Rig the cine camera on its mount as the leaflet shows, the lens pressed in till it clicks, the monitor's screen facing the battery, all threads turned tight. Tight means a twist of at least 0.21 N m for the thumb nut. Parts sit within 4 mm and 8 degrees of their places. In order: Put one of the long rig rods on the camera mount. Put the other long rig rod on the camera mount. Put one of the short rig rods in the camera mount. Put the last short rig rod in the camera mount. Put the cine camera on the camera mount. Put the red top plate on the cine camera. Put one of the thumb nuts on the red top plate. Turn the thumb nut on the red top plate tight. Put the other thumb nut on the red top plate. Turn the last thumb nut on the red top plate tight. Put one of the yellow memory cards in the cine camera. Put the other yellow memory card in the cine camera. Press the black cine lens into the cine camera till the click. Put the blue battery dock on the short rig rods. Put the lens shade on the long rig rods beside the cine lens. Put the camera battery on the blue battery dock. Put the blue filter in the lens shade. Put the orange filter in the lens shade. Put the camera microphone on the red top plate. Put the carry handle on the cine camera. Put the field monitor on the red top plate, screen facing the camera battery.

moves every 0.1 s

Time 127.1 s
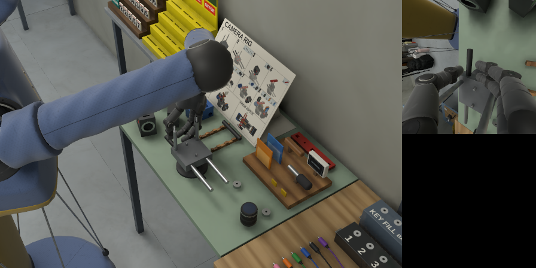C545 R474812565459587474574549547026t500476676i515523678m485528679e498682491

Rm500496500
R498499501m500495499
hold
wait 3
R498499501
hold
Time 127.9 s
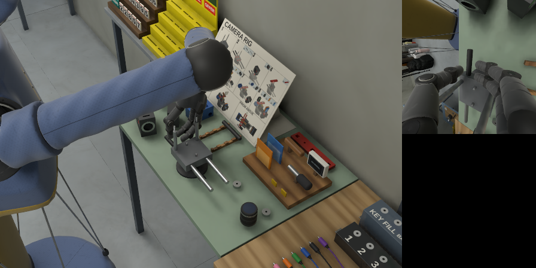C545 R474811565459587474574549546024t500476676i515523678m485523678e498681491

hold
hold
R506492505504500494500t500501500i500498500m500499500
R514485510508500488500t500507498i500494498m500495498
R527484516511500483500t500502499i500498499m500499499e495480482
R537490522512500481500t500507498i500494498m500494499e495483488
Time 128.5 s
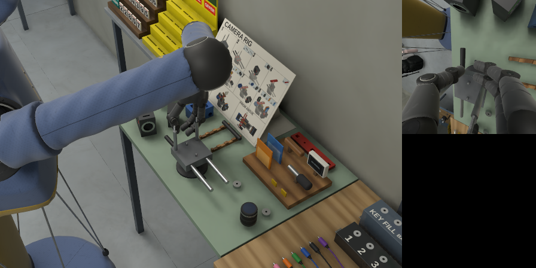C545 R481808569471594482580534550017t500480675i515519677m485520677e497676486

R544496528512500480500t500499501i500500501m500499501e497490493
R546502529512500481500t500502500i500498500m500499500e500498495
R545506528512500483500t500508497i500494498m500495498e502504497
R545509527512500482500t500498501i500501501m500500501e503507497
R543513525512500481500i500503501e505512497
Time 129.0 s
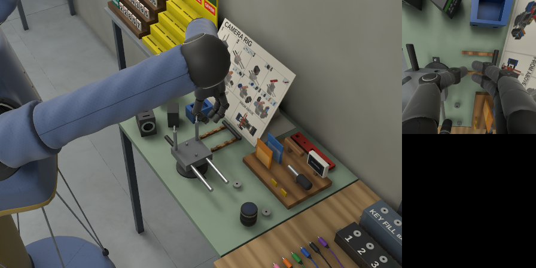C545 R505809583502600502585497553007t500486674i515515676m485516676e496674484

R540517524513500480500
R530520519512500482500e512529490
R520521513510500484500e514536487
R509514506506500490500e510527490
R502505502e505514494
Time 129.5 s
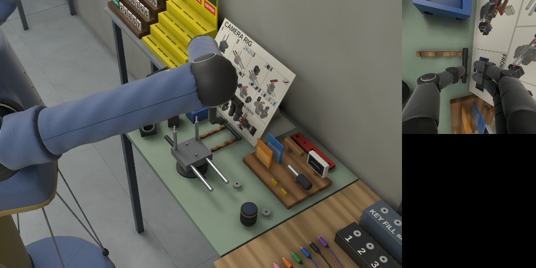C545 R520819592529594518580466550017t500480676i515519678m485519678e500686481

Re502505497
hold
R499501501
R500509501
R501517501
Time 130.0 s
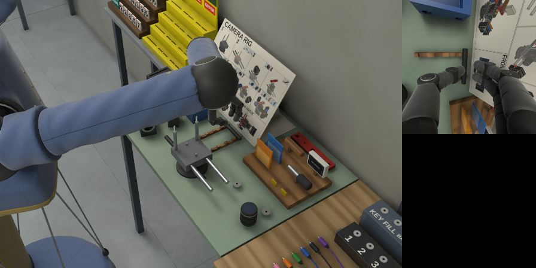C545 R520820592530594519579465550017t500480676i515519678m485519678e501687481

R501521501501500499500
R500520502e507525498
R499515502e507527496
R499511501e506525495
R499505500e504517496
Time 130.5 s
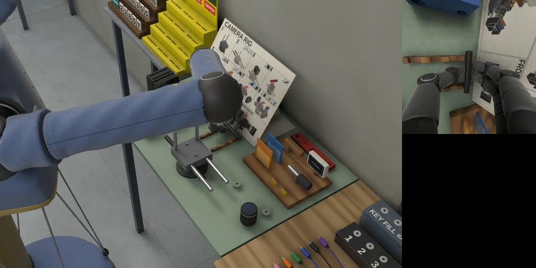C545 R521830592530593519579464550017t500480676i515519678m485519678e504698480

Re502508498
hold
hold
Rt500504500i500496500m500495500
Ri500495500m500494500
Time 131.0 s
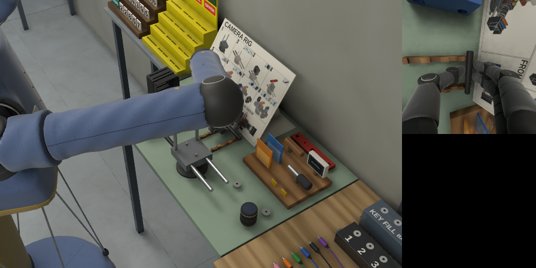C545 R521830592530593519579464550013t500481676i515517678m485517679e504700480

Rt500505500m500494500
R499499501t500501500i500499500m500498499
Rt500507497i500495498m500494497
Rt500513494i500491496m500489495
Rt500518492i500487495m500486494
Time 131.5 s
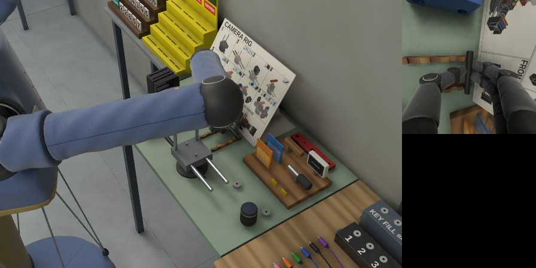C545 R521830592530593520579464550009t500483676i515515678m485515678e504700480

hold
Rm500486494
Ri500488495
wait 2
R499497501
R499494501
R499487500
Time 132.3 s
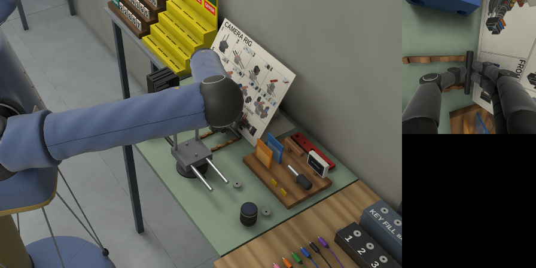C545 R521829592530593520579464550009t500483676i515515678m485515678e504699480

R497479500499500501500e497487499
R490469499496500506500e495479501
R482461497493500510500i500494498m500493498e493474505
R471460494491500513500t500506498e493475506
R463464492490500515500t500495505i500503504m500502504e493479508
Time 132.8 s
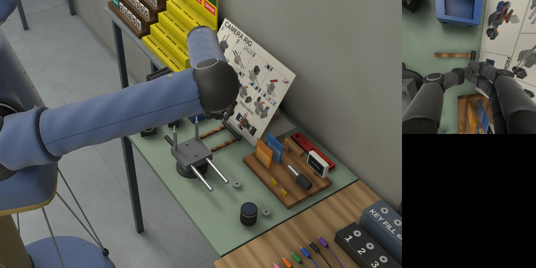C545 R511812590516598511583480552000t500494672i515506675m485506675e501688480

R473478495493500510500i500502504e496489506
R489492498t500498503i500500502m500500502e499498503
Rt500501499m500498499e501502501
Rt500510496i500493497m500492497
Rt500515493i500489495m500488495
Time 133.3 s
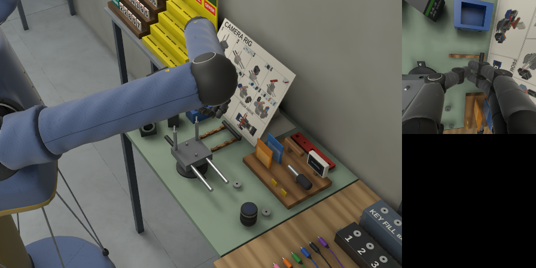C545 R507809588510599507584488553000t500494675i515506677m485505677e500685482

R501499501500500499500i500489495m500489495
R508500503502500496500t500504497i500497498m500497498
R516505505504500494500t500492500i500508500m500508500
R524514507505500492500t500485502i500514501m500514501
R528520508505500491500e505516497
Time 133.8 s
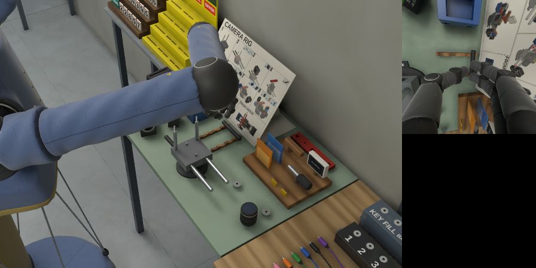C545 R515813591519598512582478552006t500485675i515514677m485514677e501687481

R522521507505500492500e505517497
R514517504504500494500i500503501e504514497
R505508502e503510496
Re502506497
R498499501501500499500
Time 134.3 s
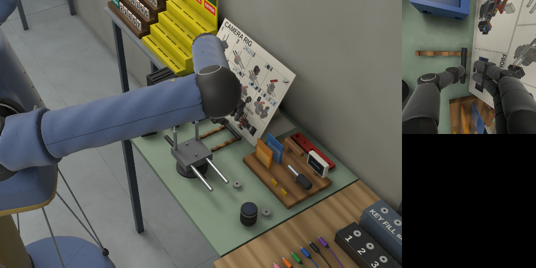C545 R521818592525595516581470551017t500480677i515519678m485519678e503692480

hold
hold
R499508501500501500500
R499517501
R499523501e503515506
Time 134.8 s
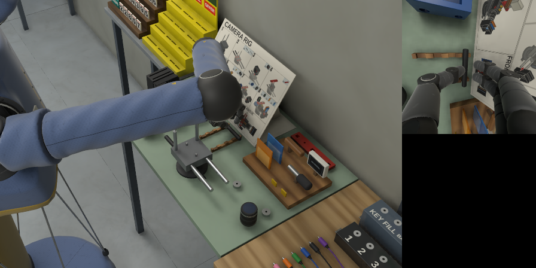C545 R521823592526595516581470550017t500480677i515519678m485519678e503695480

R500521500
R499516500
R499510500
R499504500
hold
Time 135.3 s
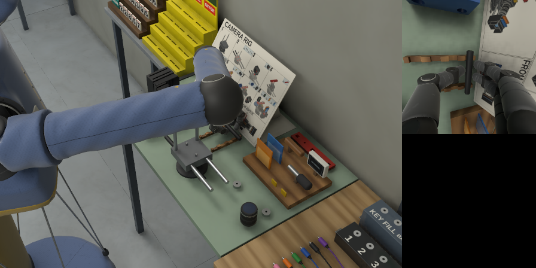C545 R521830592526595516581469550016t500480676i515519678m485519678e504700482

R499500501
hold
Rt500503500i500495500m500496500
Rt500504500m500495500
Rt500504500i500494500m500495500
Rt500502499i500497499m500498499
Rt500508497i500493497m500493497
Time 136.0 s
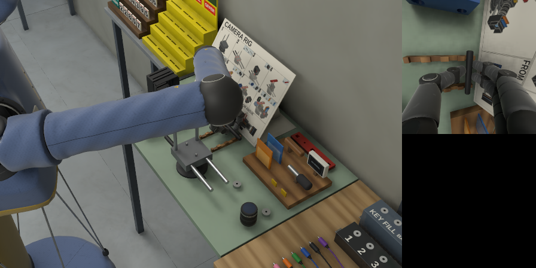C545 R521830592526595516581469550012t500482677i515516679m485516679e504700482

Rt500515494i500488495m500489495
Rt500517493i500487495m500487495
Ri500486495m500487495
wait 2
R499497500t500516493
R499494500
R499487501
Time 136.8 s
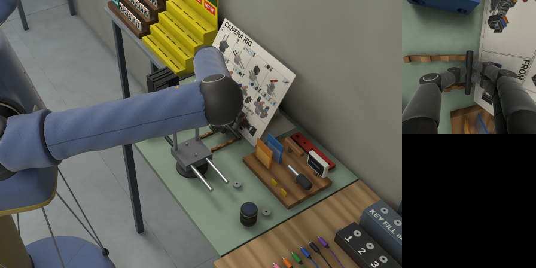C545 R521830592526595516581469550009t500484676i515515678m485515678e504700481

R497479501499500501500
R490468499497500505500e495479501
R482461496494500509500
R471460494492500512500
R461463492490500514500
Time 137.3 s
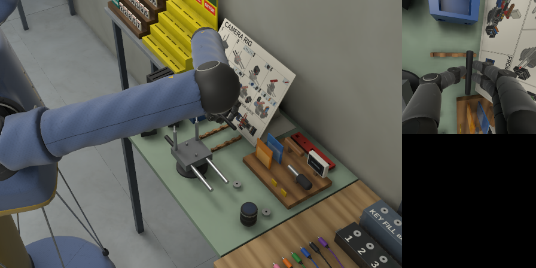C545 R514814590515598510584481552009t500484676i515515678m485515678e502689481

R455470490490500514500e494483510
R451477489491500514500e495487510
R448486488490500515500e497495511
R448496488490500516500e496495517
R454514490489500517500e496499525
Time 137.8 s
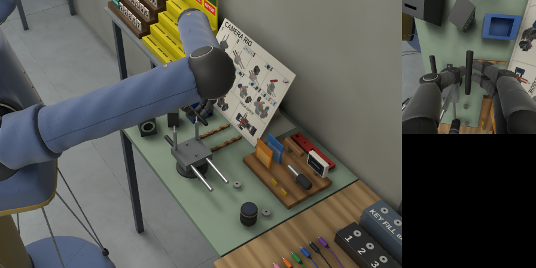C545 R489804584490599495584511552009t500484676i515515678m485515678e499682486

R462527492489500516500e500513528
R474535495492500512500e505527522
R487531498496500507500e506526513
R495518499
hold
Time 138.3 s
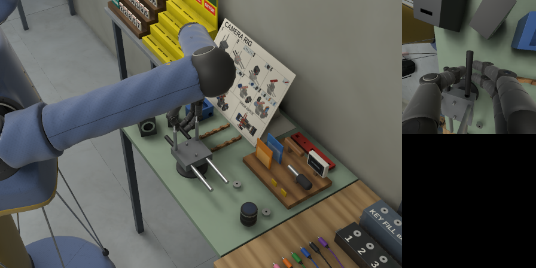C545 R477818581473595484581531550009t500484676i515515678m485515678e500690495

R498499501500500500500
hold
R500499500
R502498497
R503497494500501500500
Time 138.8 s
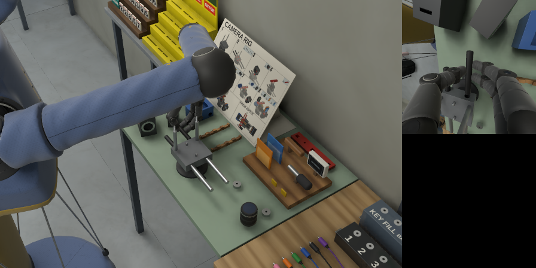C545 R478818580473595484581531550009t500484676i515515678m485515678e500690495

R503498493
R503499494
R502499497
hold
hold
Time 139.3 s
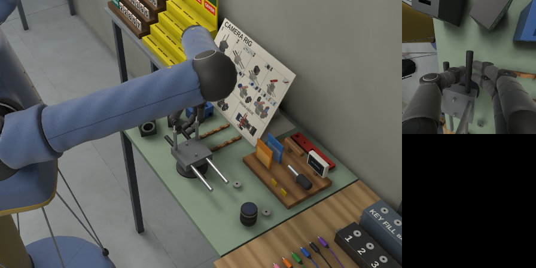C545 R479818578473595484581531550009t500484676i515515678m485515678e501690492

hold
R504499492
R509499485
R511499482
R509499484e501498487
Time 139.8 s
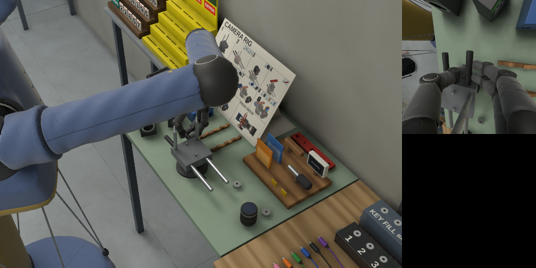C545 R483818572473595484581531550009t500484676i515515678m485515678e501690487

R504498491e500497494
Re500499498
hold
hold
hold
hold
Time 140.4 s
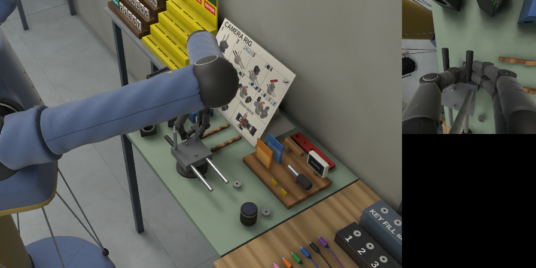C545 R484818570473595484581531550009t500484676i515515678m485516678e501689485

Rt500508497i500493498m500493498
Rt500499500i500499500m500499500
R500499500t500498500i500501500m500501500
Rt500497500i500503500m500503500
R499499500t500497500i500504500m500504500
